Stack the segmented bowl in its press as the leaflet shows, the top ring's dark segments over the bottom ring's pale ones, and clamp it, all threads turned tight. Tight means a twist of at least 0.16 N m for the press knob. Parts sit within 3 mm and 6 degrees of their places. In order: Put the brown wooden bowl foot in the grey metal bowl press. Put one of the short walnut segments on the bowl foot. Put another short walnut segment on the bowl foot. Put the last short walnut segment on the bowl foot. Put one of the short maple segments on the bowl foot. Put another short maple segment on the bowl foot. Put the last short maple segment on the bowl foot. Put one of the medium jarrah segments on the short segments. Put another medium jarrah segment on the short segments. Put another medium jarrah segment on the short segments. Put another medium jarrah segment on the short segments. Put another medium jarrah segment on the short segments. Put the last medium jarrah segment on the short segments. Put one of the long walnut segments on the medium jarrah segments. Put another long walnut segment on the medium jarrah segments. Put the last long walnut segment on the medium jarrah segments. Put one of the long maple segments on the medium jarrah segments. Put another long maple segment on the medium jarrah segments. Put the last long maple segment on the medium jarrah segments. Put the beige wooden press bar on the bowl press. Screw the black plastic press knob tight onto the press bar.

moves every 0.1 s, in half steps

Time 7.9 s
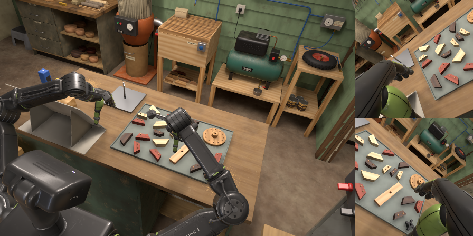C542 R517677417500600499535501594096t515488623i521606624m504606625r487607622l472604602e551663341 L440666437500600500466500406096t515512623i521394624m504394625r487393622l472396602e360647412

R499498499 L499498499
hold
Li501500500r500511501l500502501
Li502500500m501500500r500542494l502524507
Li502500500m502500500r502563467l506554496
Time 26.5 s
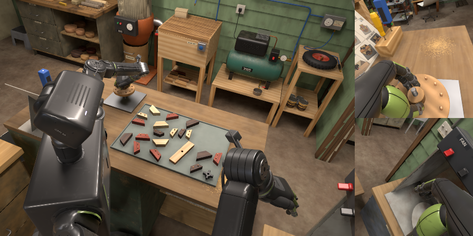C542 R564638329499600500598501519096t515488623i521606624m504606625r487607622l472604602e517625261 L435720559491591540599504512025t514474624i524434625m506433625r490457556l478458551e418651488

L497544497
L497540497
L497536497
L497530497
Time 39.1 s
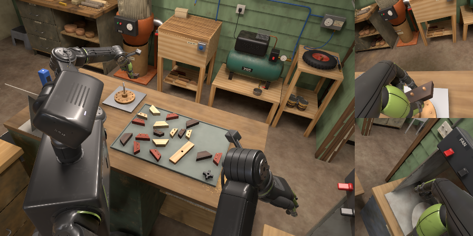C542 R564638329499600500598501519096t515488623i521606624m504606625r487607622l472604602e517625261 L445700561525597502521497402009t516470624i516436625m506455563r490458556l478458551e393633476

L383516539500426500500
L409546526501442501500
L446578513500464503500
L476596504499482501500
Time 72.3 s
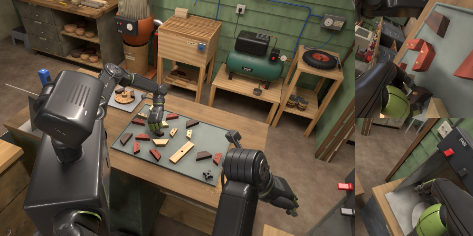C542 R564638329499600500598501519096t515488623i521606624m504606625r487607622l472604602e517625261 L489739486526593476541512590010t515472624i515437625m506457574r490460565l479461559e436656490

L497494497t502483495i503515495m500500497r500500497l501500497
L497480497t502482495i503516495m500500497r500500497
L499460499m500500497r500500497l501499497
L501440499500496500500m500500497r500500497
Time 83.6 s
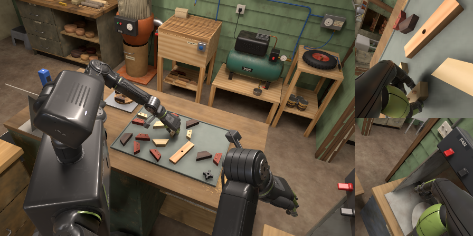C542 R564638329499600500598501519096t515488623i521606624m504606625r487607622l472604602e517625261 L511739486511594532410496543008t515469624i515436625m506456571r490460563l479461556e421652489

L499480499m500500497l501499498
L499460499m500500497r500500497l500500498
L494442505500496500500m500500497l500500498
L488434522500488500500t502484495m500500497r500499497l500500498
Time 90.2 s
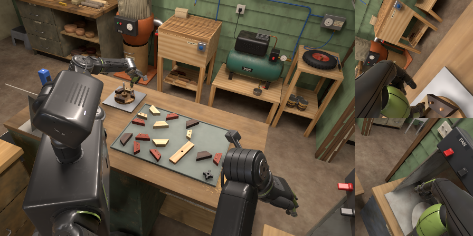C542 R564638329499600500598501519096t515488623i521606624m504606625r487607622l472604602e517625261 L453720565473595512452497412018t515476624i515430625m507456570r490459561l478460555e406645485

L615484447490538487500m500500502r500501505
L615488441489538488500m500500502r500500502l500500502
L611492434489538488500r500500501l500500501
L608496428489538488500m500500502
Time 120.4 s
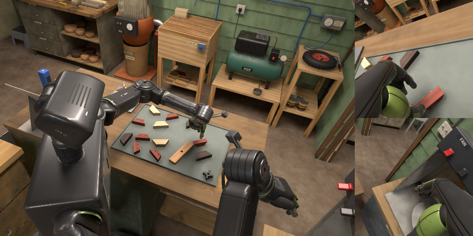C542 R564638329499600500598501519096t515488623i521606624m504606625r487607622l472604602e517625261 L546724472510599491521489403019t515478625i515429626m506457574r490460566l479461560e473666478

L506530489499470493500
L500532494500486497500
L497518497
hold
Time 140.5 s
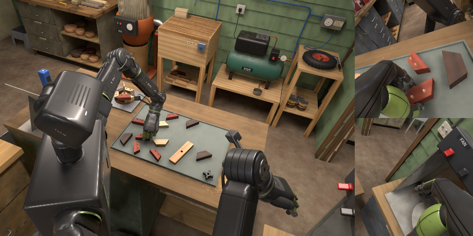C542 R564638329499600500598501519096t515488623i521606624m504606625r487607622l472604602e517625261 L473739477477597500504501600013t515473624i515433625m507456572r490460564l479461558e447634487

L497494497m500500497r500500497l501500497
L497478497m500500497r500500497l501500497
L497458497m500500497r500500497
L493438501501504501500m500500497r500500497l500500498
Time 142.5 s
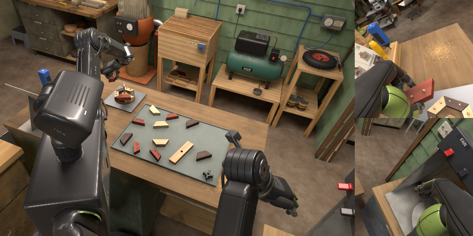C542 R564638329499600500598501519096t515488623i521606624m504606625r487607622l472604602e517625261 L421701554504598521599500483013t515472624i515433625m507455563r490457556l478459551e422611479

L484552579503558503500
L493576542503534503500
L498586516503512500500
L501574501
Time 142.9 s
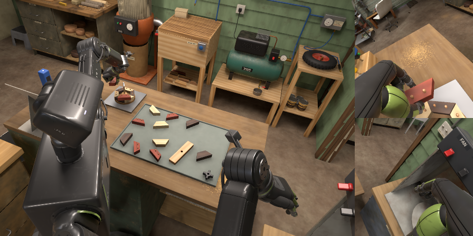C542 R564638330499600500598501519096t515488623i521606624m504606625r487607622l472604602e517625261 L419715562507598520593500464013t515472624i515433625m507455563r490457556l478459551e421623484

L500558497
L497530497
hold
hold
hold
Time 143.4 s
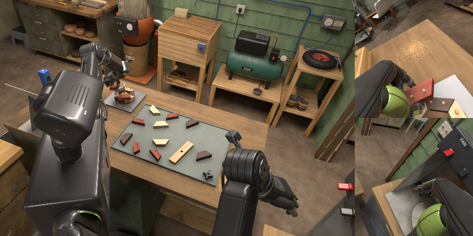C542 R564638329499600500598501519096t515488623i521606624m504606625r487607622l472604602e517625261 L420724562508598520593500463013t515472624i515433625m507455563r490457556l478459551e421628486

hold
L503500497
L506504495503500500500
L507504493
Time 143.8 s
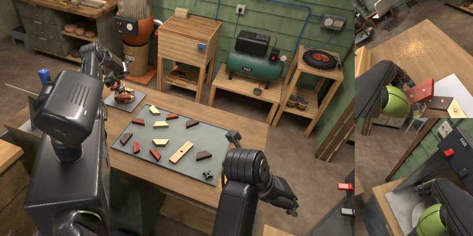C542 R564638329499600500598501519096t515488623i521606624m504606625r487607622l472604602e517625261 L421725562507597521593501463013t515472624i515433625m507455563r490457556l478459551e422629486

L507504493503500500500
L506504495
L503504494501500499500
L499502496
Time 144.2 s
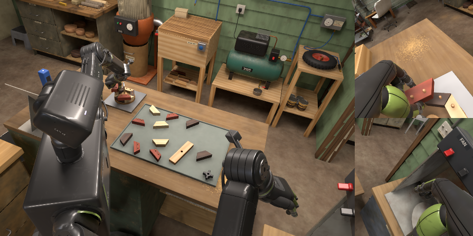C542 R564638329499600500598501519096t515488623i521606624m504606625r487607622l472604602e517625261 L422726561508597522593501464013t515472624i515433625m507455563r490457556l478459551e422629486

L497502497
L497504497
L497504497
L500506497
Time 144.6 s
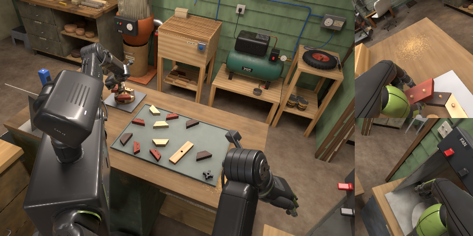C542 R564638329499600500598501519096t515488623i521606624m504606625r487607622l472604602e517625261 L422727561508597522593501464013t515472624i515433625m507455563r490457556l478459551e422630486

L500506497
L499506499
L499502499
hold
hold
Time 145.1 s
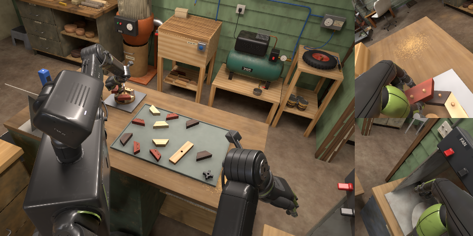C542 R564638329499600500598501519096t515488623i521606624m504606625r487607622l472604602e517625261 L422729561508597523593501464014t515473624i515432625m507455563r490457556l478459551e422631487

Lt500486496i502513497
Lt500495499i501505499
L497498497t500501500i500499500
Lt500503500i500497500
Lt500505500i500496500
Lt500507500i500494500m500501504r500501502l501502502
L499496499i500497500m500500506r500502506l500502505
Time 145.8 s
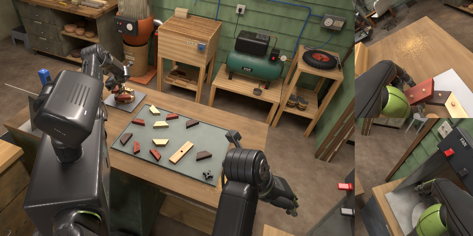C542 R564638329499600500598501519096t515488623i521606624m504606625r487607622l472604602e517625261 L422729561508597522593501464020t515477624i515429625m507455563r490457556l478459551e422632487

Lt500503500m500500506r500501504l500501504
Lm499500506r500501503l500500503
L499494499m499501505r500502504l500499503
L497490500
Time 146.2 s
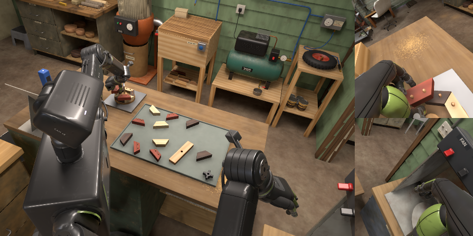C542 R564638329499600500598501519096t515488623i521606624m504606625r487607622l472604602e517625261 L422729561508597522593501464024t515481624i515426625m506456572r490460562l478460556e422631487

L496478498l501500502
L497462497m500500501r500500502
L499442496l500500501
L499424496t500499500i500499500r500499501l500501501
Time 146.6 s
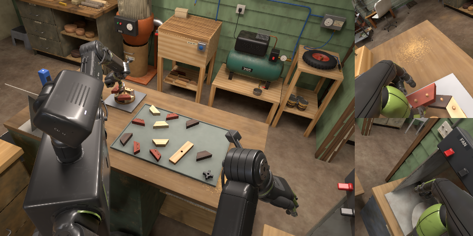C542 R564638329499600500598501519096t515488623i521606624m504606625r487607622l472604602e517625261 L421721561508597523593501464024t515481624i515426625m506457574r490461565l479460558e422626485

L502408487t500495500i500504500
L505400473496496501500t500499500i500501500
L517426437490490504500
L531464396483486505500
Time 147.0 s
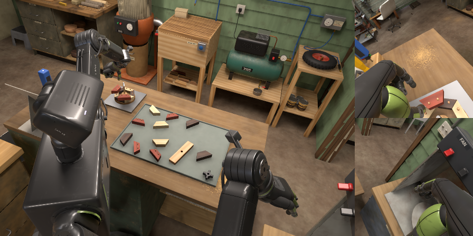C542 R564638329499600500598501519096t515488623i521606624m504606625r487607622l472604602e517625261 L423703555506598520594501467022t515479624i515427625m506457574r490460566l478461559e422611479

L540492377479482506500
L543504374479482506500
L543512374477482505500
L545518375477482502500
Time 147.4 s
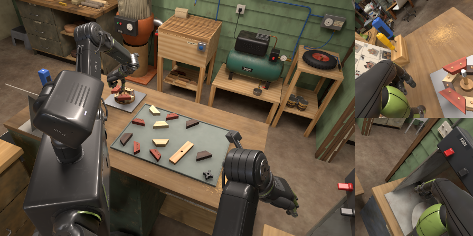C542 R564638329499600500598501519096t515488623i521606624m504606625r487607622l472604602e517625261 L431703531500600508597501477023t515480624i515427625m506457574r490460566l478461559e425603474

L547522375477482502500
L547524378480482502500
L549526380480482502500
L553530378479482501500
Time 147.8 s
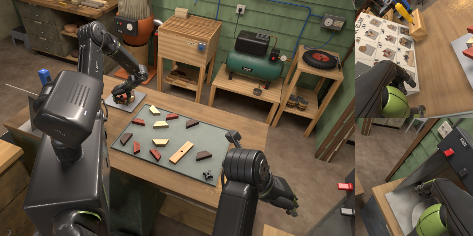C542 R564638329499600500598501519096t515488623i521606624m504606625r487607622l472604602e517625261 L441707505498600493600501490023t515480624i515427625m506457574r490460566l478461559e429603474

L554534383477484499500
L556538384479484498500
L556542387480484499500e526552530
L554546391482484498500e530562532
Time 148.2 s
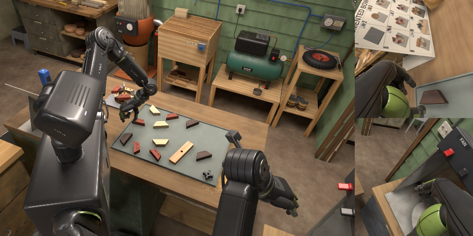C542 R564638329499600500598501519096t515488623i521606624m504606625r487607622l472604602e517625261 L455716477500597477600501503023t515480624i515427625m506457574r490460566l478461559e434612480

L548550408483486497500e527568532
L539552425486488497500
L527552450492492497500
L516546471494494497500
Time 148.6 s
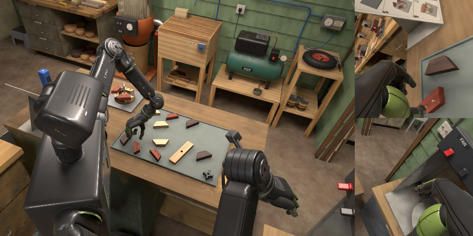C542 R564638329499600500598501519096t515488623i521606624m504606625r487607622l472604602e517625261 L464727461503595469599501511023t515480624i515427625m506457574r490460566l478461559e440625485

L506528486
L500510494
hold
hold
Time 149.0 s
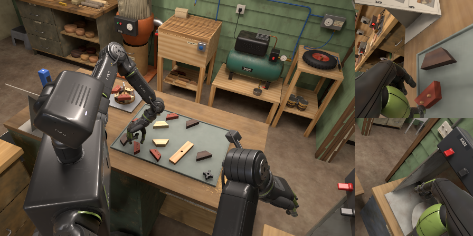C542 R564638329499600500598501519096t515488623i521606624m504606625r487607622l472604602e517625261 L465731459504595468599500513023t515480624i515427625m506457574r490460566l478461559e441629486

L500516500500498500500
L501534501
L500538500500498500500
L500532500t500495500i500504500
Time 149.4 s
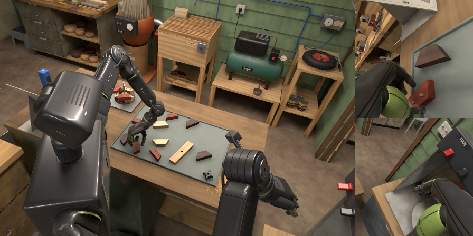C542 R564638329499600500598501519096t515488623i521606624m504606625r487607622l472604602e517625261 L465736459504594467599501514023t515480624i515427625m506457574r490460566l478461559e444632487

L499520499
Lt500495500i500504500
L499498499t500499500i500501500
Lt500494499i500506499m500500499r500500499
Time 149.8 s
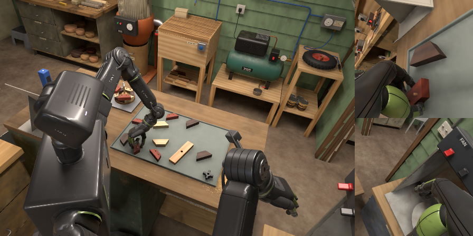C542 R564638329499600500598501519096t515488623i521606624m504606625r487607622l472604602e517625261 L465739460504595468599500514016t515475624i515430625m506457574r490460566l478461559e446634487

Lt500497500i500503500m500499500r500500501
Lt501491498i501508498m500500498r500500499l500499499
Lt501486496i502514496m500500497r500500497l501500497
Lt501485496i502515496l501499497
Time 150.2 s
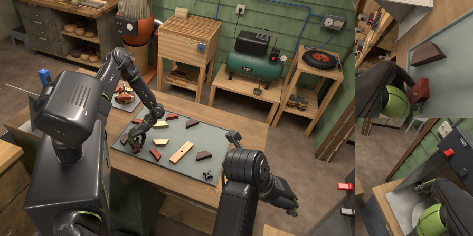C542 R564638329499600500598501519096t515488623i521606624m504606625r487607622l472604602e517625261 L465739460504594468599500514013t515472624i516432625m506457572r490460564l479461558e446634487

Lt501484496i502516496m500500497r500500497
L499494499m500500497r500500497l501499498
L499480499m500500497l500500498
L497460497m500500497r500500497l500500498
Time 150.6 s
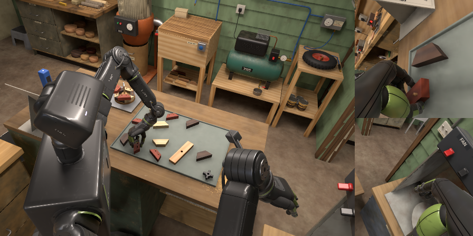C542 R564638329499600500598501519096t515488623i521606624m504606625r487607622l472604602e517625261 L465737460504594468599500514012t515472624i516432625m506457567r490460560l479460554e445633487

L494440503501504499500
L487428512503508497500m500500497r500499497l500499498
L466428537509522495500e461428479
L444434564514538495500e467408465
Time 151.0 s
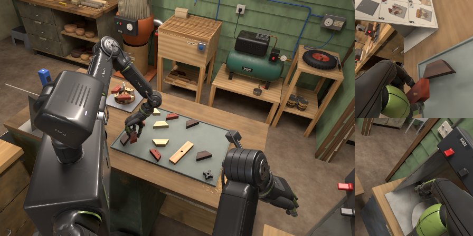C542 R564638329499600500598501519096t515488623i521606624m504606625r487607622l472604602e517625261 L460723466504596471600497502012t515472624i516433625m506456564r490459557l479459552e436622485

L435444583518546496500t502484495m500499498r499499499l500499499e471410458
L432454594520550498500e474420455
L433460601521554502500
L438464603521556505500m500499500r500498499l500500499
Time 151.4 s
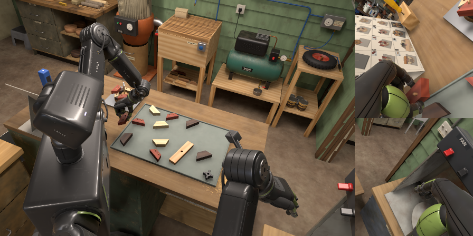C542 R564638329499600500598501519096t515488623i521606624m504606625r487607622l472604602e517625261 L446714487496599485593498464013t515472624i516432625m506455563r490458557l478458551e430605475

L442466607521558510500
L446468612521560513500
L454472615519562518500
L460474615516564520500
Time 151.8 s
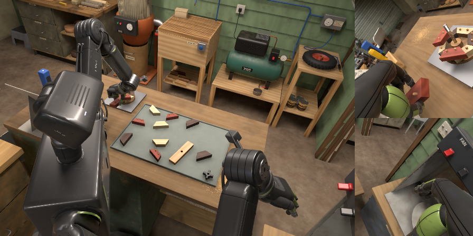C542 R564638329499600500598501519096t515488623i521606624m504606625r487607622l472604602e517625261 L434708512484599502568513428013t515472624i516432625m506455563r490457556l478458551e428598470

L468474618513566523500
L477474615512570524500e510500502
L488476610508570526500
L500478605502568526500
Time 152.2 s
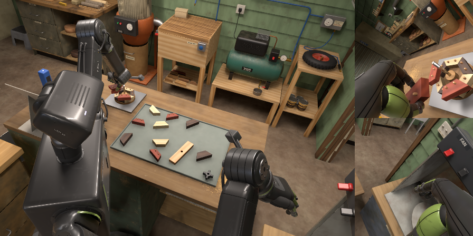C542 R564638329499600500598501519096t515488623i521606624m504606625r487607622l472604602e517625261 L429703537472594518522525406013t515472624i516432625m506455563r490457556l478458551e429598470

L511482599498570524500
L522484590495570521500
L533486579490570518500e476524515
L542488571484572518500e466532519
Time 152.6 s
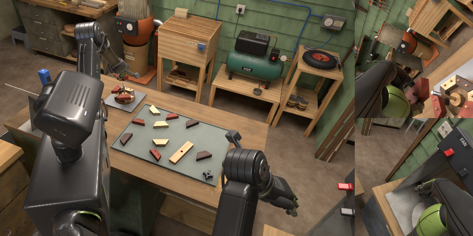C542 R564638329499600500598501519096t515488623i521606624m504606625r487607622l472604602e517625261 L434701556470591527469517406013t515472624i516432625m506455563r490457556l478458551e426602473

L549494561481574515500e478536523
L555500552479574509500e512542530
L554526537480566505500e529556539
L545556521483552502500e526570542
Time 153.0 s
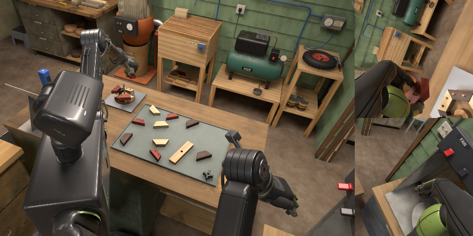C542 R564638329499600500598501519096t515488623i521606624m504606625r487607622l472604602e517625261 L445705566477594526428501431013t515472624i516432625m506455563r490457556l478458551e427610479

L527576511490530498500
L507584502
L500572497
L500552497
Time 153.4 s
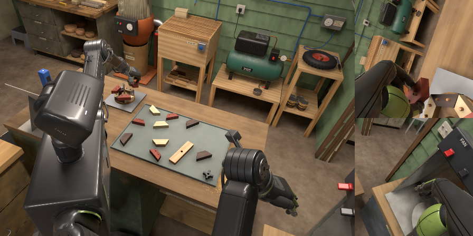C542 R564638330499600500598501519096t515488623i521606624m504606625r487607622l472604602e517625261 L447721567479595524422499437013t515472624i516432625m506455563r490457556l478458551e426624485

L500526497
hold
L500496497
hold
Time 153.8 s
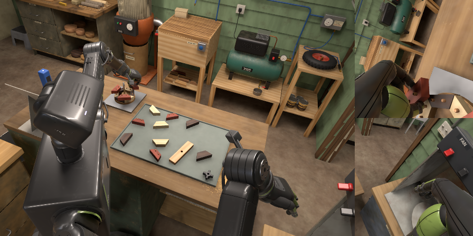C542 R564638329499600500598501519096t515488623i521606624m504606625r487607622l472604602e517625261 L447724567480595525422499437013t515472624i516432625m506455563r490457556l478458551e425628486

hold
L495500494
L492504491
L492504491501502499500
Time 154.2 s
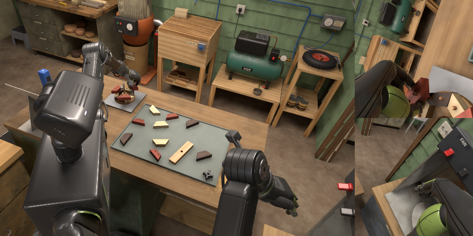C542 R564638329499600500598501519096t515488623i521606624m504606625r487607622l472604602e517625261 L447725566480595525422500438013t515472624i516432625m506455563r490457556l478458551e424628486

L492504491
L490504490
L492504491
L496502496500502500500
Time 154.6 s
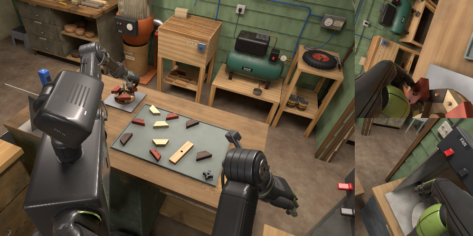C542 R564638329499600500598501519096t515488623i521606624m504606625r487607622l472604602e517625261 L445726565480595525421500438013t515472624i516432625m506455563r490457556l478458551e420629486

L496502498
L497502500
L497502500
L499504499
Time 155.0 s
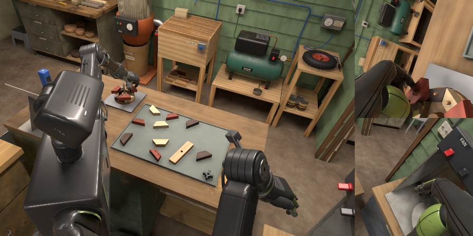C542 R564638329499600500598501519096t515488623i521606624m504606625r487607622l472604602e517625261 L445727565480595525421500439013t516472624i516432625m506455563r490457556l478458551e420630486

L499506496
L499506496
L499506496
hold
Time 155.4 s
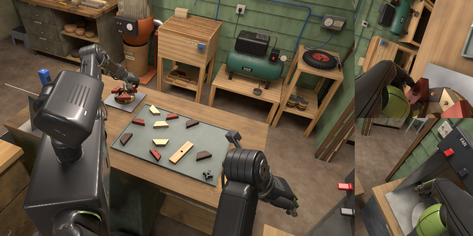C542 R564638329499600500598501519096t515488623i521606624m504606625r487607622l472604602e517625261 L445729565481595526421500439013t515472624i515432625m506455563r490457556l478458551e420631486

hold
L499502499
hold
hold
Lt501489497i502512497
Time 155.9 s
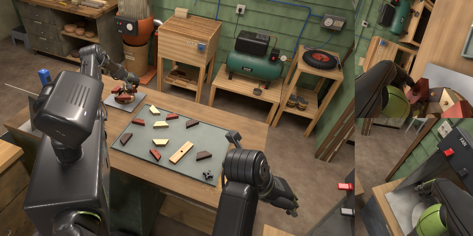C542 R564638329499600500598501519096t515488623i521606624m504606625r487607622l472604602e517625261 L445729565481595526421500439013t515472624i515432625m506455563r490457556l478458551e420632486

L499500499t500497499i500503499
Lt500501500i500499500
Lt500503500i500496500
Lt500506500i500495500m500500501
